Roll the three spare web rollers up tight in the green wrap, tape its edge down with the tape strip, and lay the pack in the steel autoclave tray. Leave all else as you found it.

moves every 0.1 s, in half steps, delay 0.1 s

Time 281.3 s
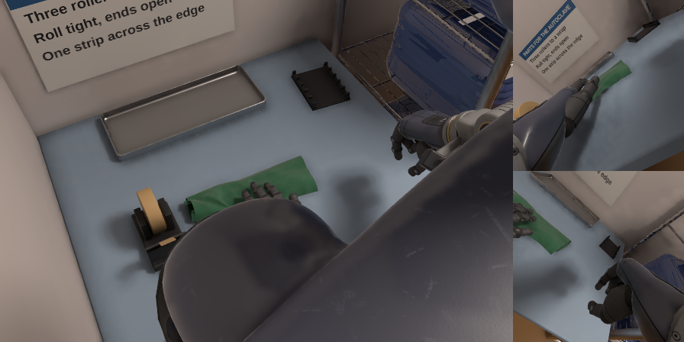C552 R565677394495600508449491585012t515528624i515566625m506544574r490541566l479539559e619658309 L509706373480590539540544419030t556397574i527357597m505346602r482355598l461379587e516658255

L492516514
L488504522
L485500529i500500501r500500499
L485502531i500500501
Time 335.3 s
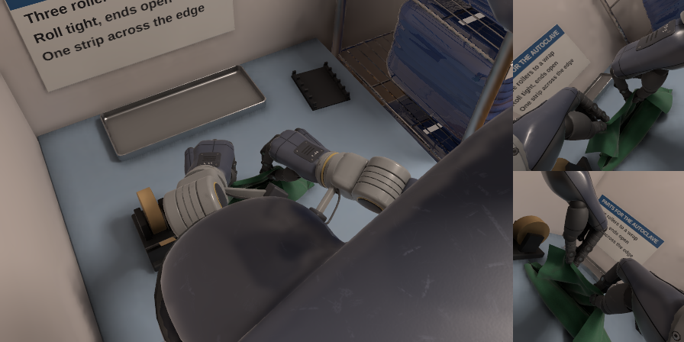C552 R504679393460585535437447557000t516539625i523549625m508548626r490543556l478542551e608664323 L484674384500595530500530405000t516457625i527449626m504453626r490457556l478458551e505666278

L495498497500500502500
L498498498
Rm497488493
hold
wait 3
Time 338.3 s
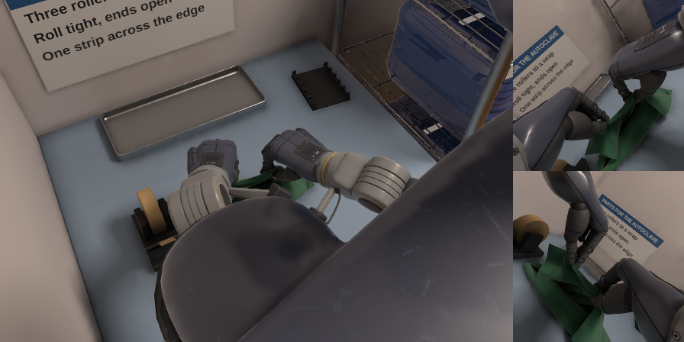C552 R504679393461585535437447557000t517539625i523549625m507546625r490543556l478542551e608664323 L485674385499595531500531405000t516456625i527449626m504453626r490457556l478458551e505666277

R489490482 L486490480504500501500
R489490484 L489490482504500501500
R494494491 L494496489
L497498496502500500500
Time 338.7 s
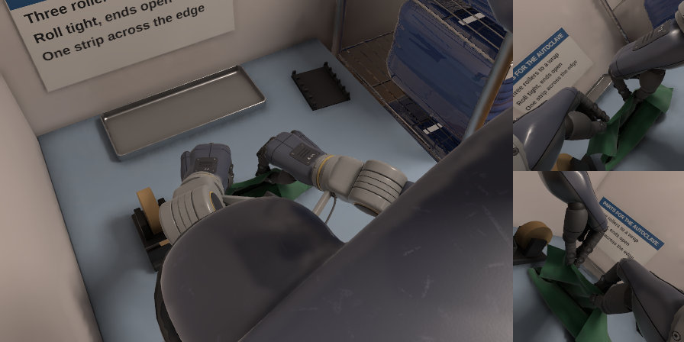C552 R502677390461585536437447557000t517540625i523549625m507546625r490543556l478542551e607665324 L483673381499594533500533406000t516456625i527449626m504453626r490457556l478458551e506665274

R502500498
hold
hold
hold
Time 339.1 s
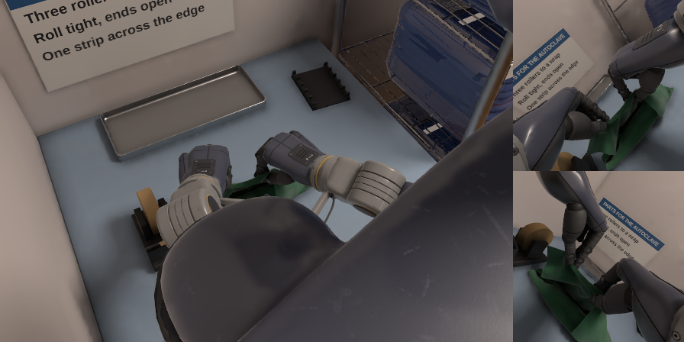C552 R501677390461585535437447557000t517540625i523549625m507546625r490543556l478542551e607665324 L483673381499594534500534406000t516456625i527449626m504453626r490457556l478458551e506665273

hold
hold
hold
hold
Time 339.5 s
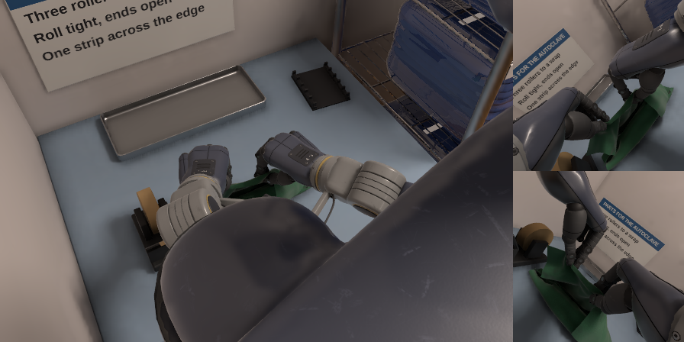C552 R501677390461585536437447557000t517540625i523549625m507546625r490543556l478542551e607665324 L483673381499594534500534406000t516456625i527449626m504453626r490457556l478458551e506665273

hold
hold
hold
hold
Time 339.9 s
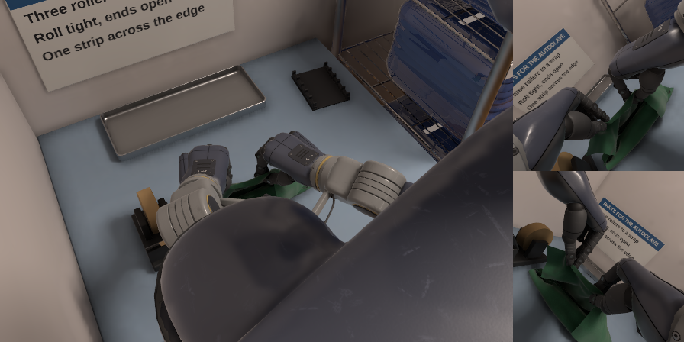C552 R501677390461585536437447557000t517540625i523549625m507546625r490543556l478542551e607665324 L483673381499594534500534406000t516456625i527449626m504453626r490457556l478458551e506665273

hold
hold
hold
R503494493 L505492491502500500500
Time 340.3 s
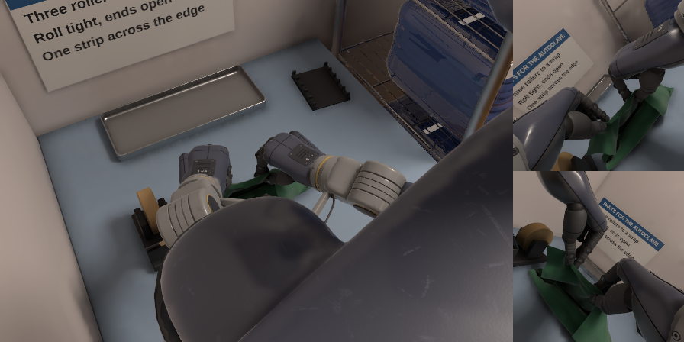C552 R501677390461585536437447557000t517540625i523549625m507546625r490543556l478542551e607665324 L483673381499594534500534406000t516456625i527449626m504453626r490457556l478458551e506665273

R506490487 L506488485504500499500
R508488485 L507486483504500499500
R506490487 L507486483504500499500
R505494491 L504490489
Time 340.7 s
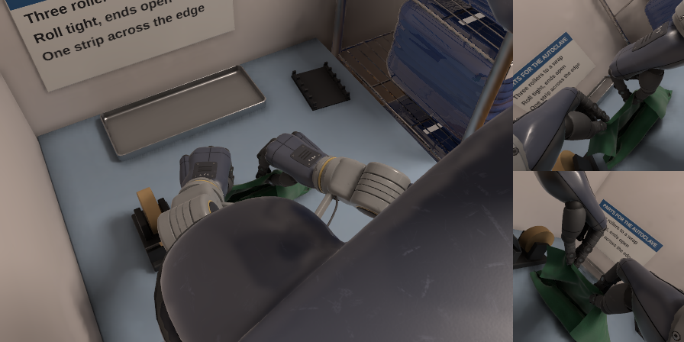C552 R502675388461585536437447557000t517540625i523549625m507546625r490543556l478542551e608664323 L484670378500593537500537407000t516456625i527449626m504453626r490457556l478458551e507664271

hold
hold
hold
hold
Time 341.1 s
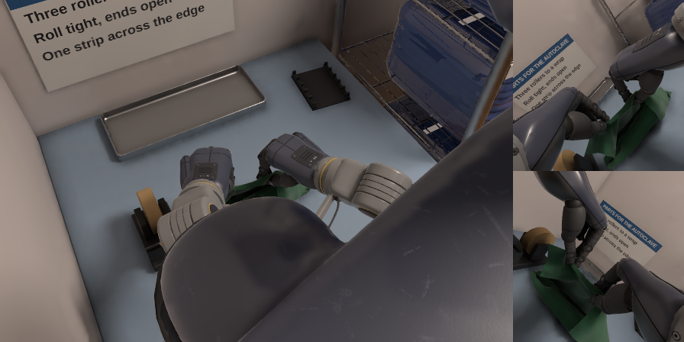C552 R502675387461585535437447557000t517540625i523549625m507546625r490543556l478542551e609664323 L484670378500593537500537407000t516456625i527449626m504453626r490457556l478458551e508664269

hold
hold
hold
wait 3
R502510500 L502512498
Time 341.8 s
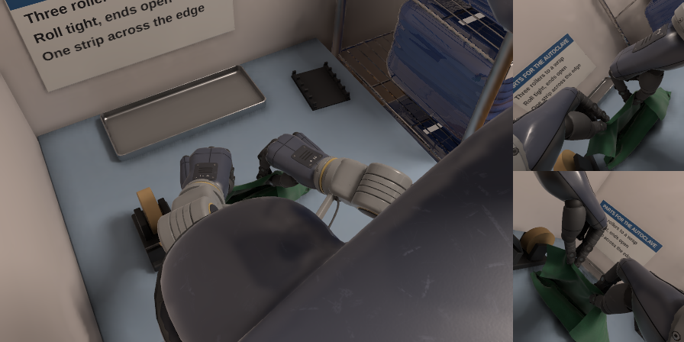C552 R502675387461585536437447557000t517540625i523549625m507546625r490543556l478542551e609664323 L484670378500593537500537407000t516456625i527449626m504453626r490457556l478458551e508664269

R504522499 L504524497
R506526499 L505528495
R506526497 L507528493
R509522494 L510524490
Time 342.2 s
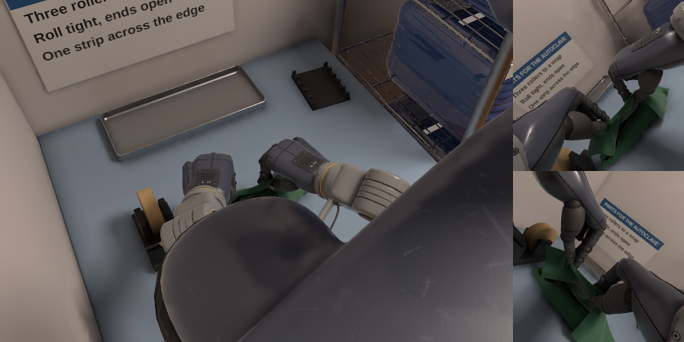C552 R503679387461585535437447557000t517540625i523549625m507546625r490543556l478542551e610664322 L485674377500593537500537407000t516456625i527449626m504453626r490457556l478458551e508663267

R513520492 L514522487
R515520491 L516522485
R515516491 L516520485e497490470
R509510492 L509512490e495494481
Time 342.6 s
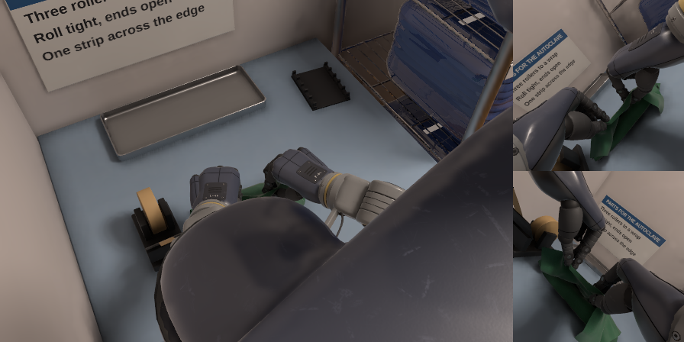C552 R505684386461585535437447557000t517540625i523549625m507546625r490543556l478542551e613663318 L488680375500593537500537407000t516456625i527449626m504453626r490457556l478458551e509661260

Le499498494
hold
hold
hold
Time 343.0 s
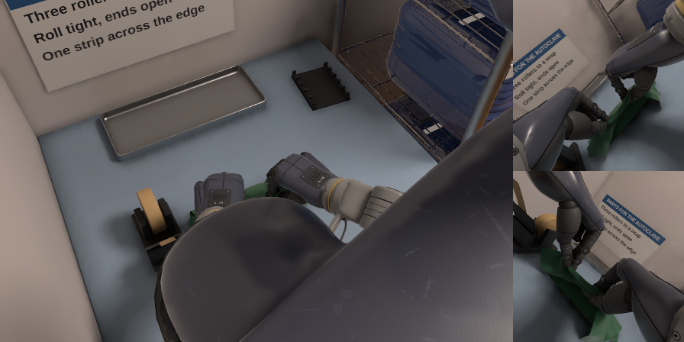C552 R506685385461585536437447557000t517540625i523549625m507546625r490543556l478542551e613662318 L488681374500593537500537407000t516456625i527449626m504453626r490457556l478458551e509661259

hold
hold
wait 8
R505500491 L504500487500498502500
R506502485498500498500 L506504479
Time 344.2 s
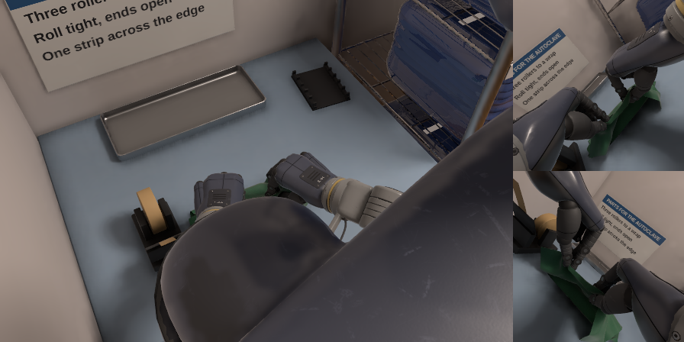C552 R506685385461585536437447557000t517540625i523549625m507546625r490543556l478542551e613662318 L488681374500593537500537407000t516456625i527449626m504453626r490457556l478458551e509661259

R505502481 L506504475500498500500
R503502481500500498500 L506504475500496500500
R503502481497500496500 L506506477
R503502483 L506504479500498500500
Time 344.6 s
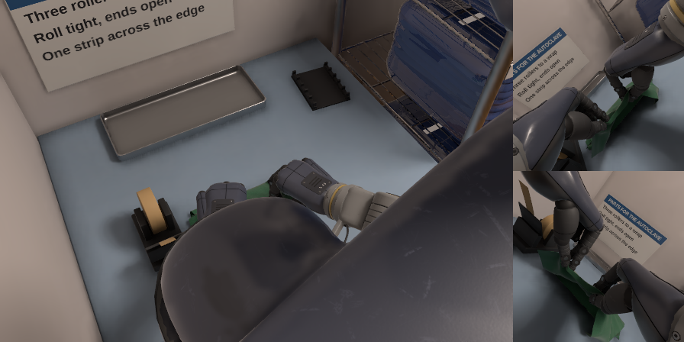C552 R507686381462586535436448557000t517540625i523549625m507546625r490543556l478542551e614662316 L489682369498593537502537407000t516456625i527449626m504453626r490457556l478458551e510658253

R502500489 L504502485
R501500496
hold
hold
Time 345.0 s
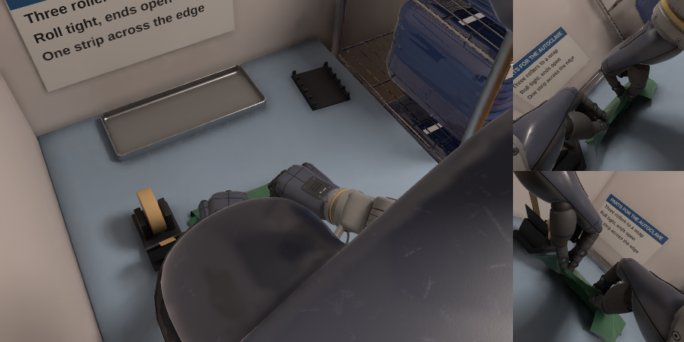C552 R507686379463586534436450558000t517540625i523549625m507546625r490543556l478542551e615662316 L490683367498593537503537407000t516456625i527449626m504453626r490457556l478458551e511656250

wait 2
R500498500
R498498500t500519492i498491496m498494496r500500501l500500501
R498500500t499507497i500501500m499504499r500499504l501497503
R498500500t499496499i499504499m500512500r500498508l501498505
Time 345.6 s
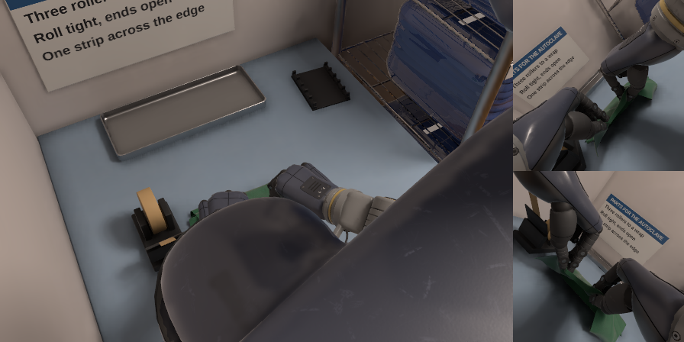C552 R506686379463586534436450558000t517540625i524549625m506546625r490543557l478542551e614662316 L490683367498593537503537407000t516456625i527449626m504453626r490457556l478458551e511656250

R496498501t499493500i500512501m501514501r500498507l501498507
R498498502t499492500i500512499m501513501
R509502505502500502500t499495500m500505500r500500502
R517506507503500504500t500499500i500502500m500501500r500500502
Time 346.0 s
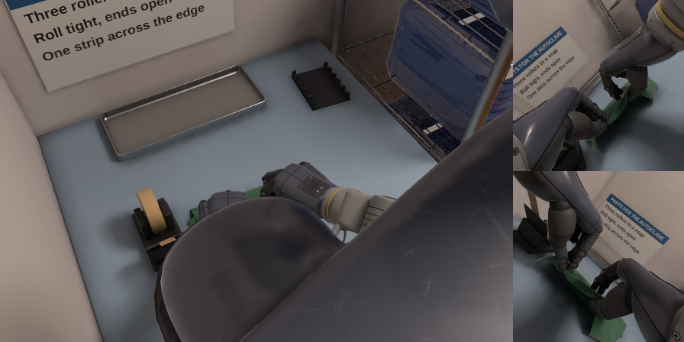C552 R506686380463586534436450558013t515533624i524560625m506561625r490540564l479539559e614662317 L490683367498593537503537407000t516456625i527449626m504453626r490457556l478458551e511656250

R524508510503500504500l500500501
R526506510503500504500
R526504508505502503500m500499500
R526504508505506503500
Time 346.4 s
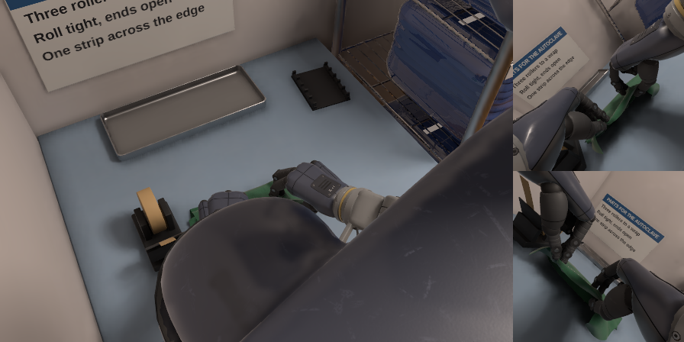C552 R512688383460584536438446557013t515533624i524561625m506561625r490540566l479539560e617660312 L490683367498593537503537407000t516456625i527449626m504453626r490457556l478458551e511656250

R528504509503508504500
R528504507503506504500
R530504507503506504500
R530504507503508504500
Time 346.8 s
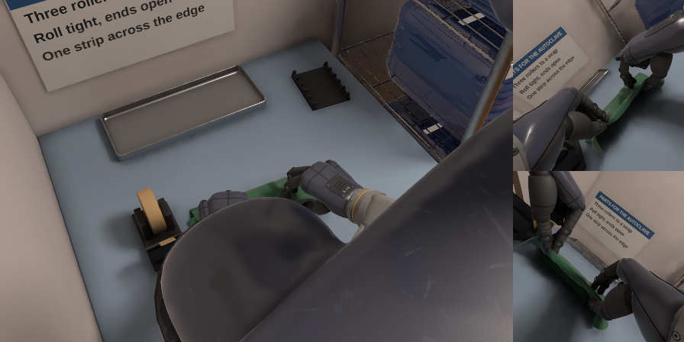C552 R517689385460583540441444558012t515533624i524561625m506560625r490540566l479539560e618658307 L490683367498593537503537407000t516456625i527449626m504453626r490457556l478458551e511656250

R528504507505508503500
R525504506504506501500
R515502504
R506500501
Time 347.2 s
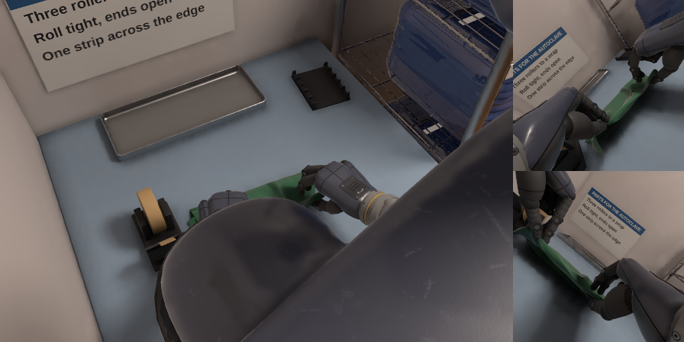C552 R523689386461581544445441560012t515533624i524561625m506560625r490540566l479539560e616655299 L490683367498593537503537407000t516456625i527449626m504453626r490457556l478458551e511656250

hold
hold
R500500500
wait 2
R505504495500502502500t500499500i500501500m500501500 L501510496496496499500
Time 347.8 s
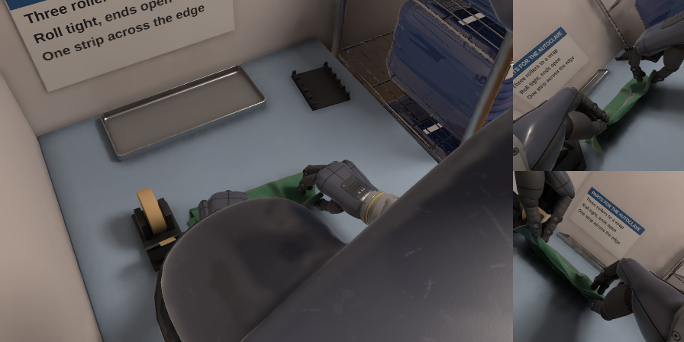C552 R523690387461581544445441560012t515533624i524561625m506560625r490540566l479539560e616655299 L490683367498593537503537407000t516456625i527449626m504453626r490457556l478458551e511656250

R510510490500506502500 L503522493490494500500
R510510486498506500500 L503526493490494500500
R509506482498504498500 L503522493492496499500
R511504480497504496500 L503518495492496499500
